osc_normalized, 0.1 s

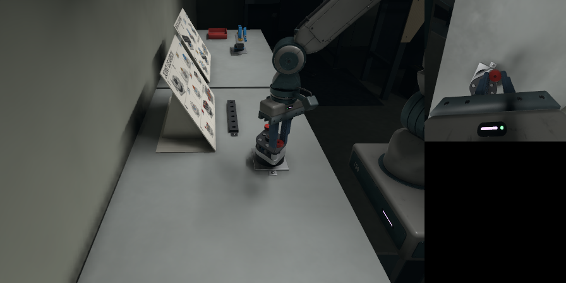R 419 -24 126, 0 1 -100, 83 56 1, 27. Camera 572 650 563, 2 -84 -55, -100 -2 -1

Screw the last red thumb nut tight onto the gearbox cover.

[-0.001, -0.038, -0.032, -0.006, -0.001, 0.098, 0.99]
